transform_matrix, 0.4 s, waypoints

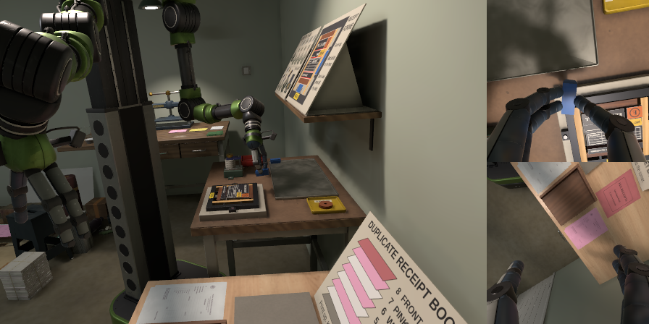R 530 -682 272, 0 0 -100, 100 0 0, 126, tips 0 -75 146, 12 74 147, -12 74 147. L 474 111 102, 15 8 -99, 26 -97 -4, 15, tips 0 17 145, 12 -15 146, -12 -14 147. Base. Camera 1012 -891 473, -50 82 -29, 86 50 -7
right matrix: 0.000 1.000 -0.003 0.530 1.000 0.000 0.001 -0.682 0.001 -0.003 -1.000 0.272; gripper: 0.126; thumb: 0.000 -0.075 0.146; index: 0.012 0.074 0.147; middle: -0.012 0.074 0.147
left matrix: 0.955 0.258 0.147 0.474 0.249 -0.965 0.077 0.111 0.162 -0.037 -0.986 0.102; gripper: 0.015; thumb: 0.000 0.017 0.145; index: 0.012 -0.015 0.146; middle: -0.012 -0.014 0.147
base: 0.000 0.000 0.000

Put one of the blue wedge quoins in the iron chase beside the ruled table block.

right matrix: 0.000 1.000 -0.003 0.529 1.000 0.000 0.002 -0.682 0.002 -0.003 -1.000 0.272
left matrix: 0.915 0.397 0.076 0.471 0.399 -0.917 -0.015 -0.001 0.064 0.044 -0.997 0.107; gripper: 0.000; thumb: 0.000 0.006 0.141; index: 0.012 -0.007 0.143; middle: -0.012 -0.005 0.143
base: 0.000 0.000 -0.001
